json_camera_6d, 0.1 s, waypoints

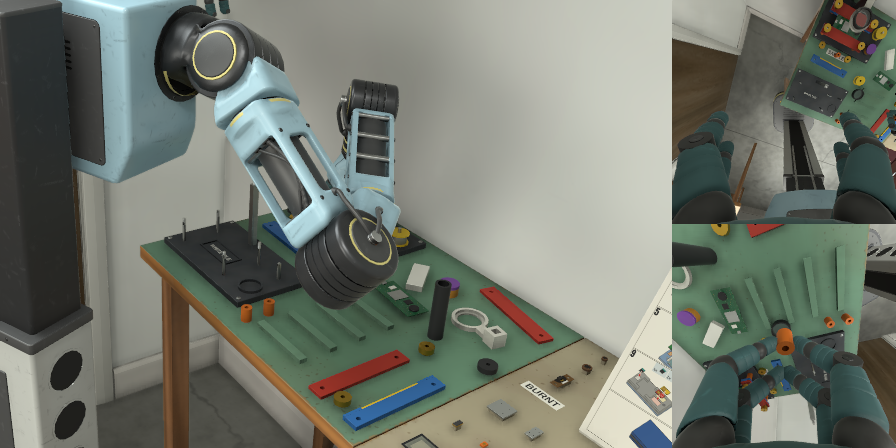R 16 3 1312, -16 77 61, -93 10 -36, 11, tips 19 -12 130, 19 15 130, -19 5 130, -19 -5 130. L -256 -383 1430, -8 89 45, 86 29 -42, 112, tips 19 66 131, 19 -66 131, -19 -66 131, -19 66 131. Base. Camera 759, 8 -89 -45
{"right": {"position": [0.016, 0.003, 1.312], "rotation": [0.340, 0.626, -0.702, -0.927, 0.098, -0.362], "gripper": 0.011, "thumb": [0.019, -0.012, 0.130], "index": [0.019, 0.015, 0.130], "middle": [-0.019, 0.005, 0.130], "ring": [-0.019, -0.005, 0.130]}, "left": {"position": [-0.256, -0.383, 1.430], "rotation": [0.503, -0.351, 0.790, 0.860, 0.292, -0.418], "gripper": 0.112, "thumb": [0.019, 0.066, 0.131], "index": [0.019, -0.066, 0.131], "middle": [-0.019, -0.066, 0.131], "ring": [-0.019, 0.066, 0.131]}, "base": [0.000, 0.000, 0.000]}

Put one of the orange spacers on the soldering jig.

{"right": {"position": [-0.052, -0.079, 1.385], "rotation": [0.339, 0.625, -0.703, -0.927, 0.096, -0.362], "gripper": 0.000, "thumb": [0.019, 0.005, 0.122], "index": [0.019, -0.012, 0.116], "middle": [-0.019, -0.019, 0.115], "ring": [-0.019, 0.019, 0.115]}, "left": {"position": [-0.256, -0.384, 1.430], "rotation": [0.503, -0.351, 0.790, 0.860, 0.290, -0.419], "gripper": 0.112, "thumb": [0.019, 0.066, 0.131], "index": [0.019, -0.066, 0.131], "middle": [-0.019, -0.066, 0.131], "ring": [-0.019, 0.066, 0.131]}, "base": [0.000, 0.000, 0.000]}
